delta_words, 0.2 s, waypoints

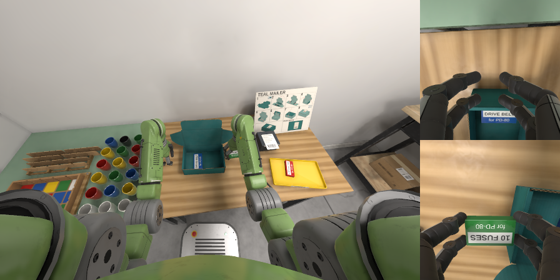R 139 690 394, 1 100 0, -98 1 -20, 63, tips 19 -39 146, 18 40 146, -18 40 146, -18 -40 146. L -228 682 359, 0 100 0, -5 0 100, 24, tips 19 20 147, 18 -20 146, -18 -20 147, -18 21 147. Base. Head 0 54. Camera 807, 0 81 58, 100 0 0

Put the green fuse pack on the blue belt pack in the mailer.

R left 70 away 6 cw 7 close 15t500511498i500483498m500483497r500518497 L right 0 open 1t500500500i500500500m500500501r500500500 B500500500
